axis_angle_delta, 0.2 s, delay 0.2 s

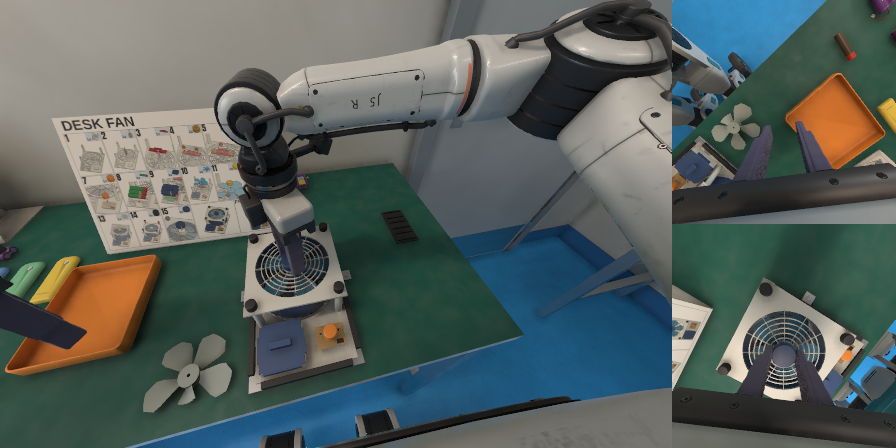R 400 27 102, 0 0 -100, -90 -43 0, 38. L 314 331 136, 0 0 -100, 50 87 0, 40. Base. Head -10 46. Camera 149 -14 443, 69 -12 -72, -17 -99 0

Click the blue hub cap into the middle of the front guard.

right position: 0.0 0.0 0.0; gripper: 5.1
left position: 0.0 0.0 0.0; rotation: -0.54 -0.78 0.31 0.1
base: 0.0 0.0 0.0
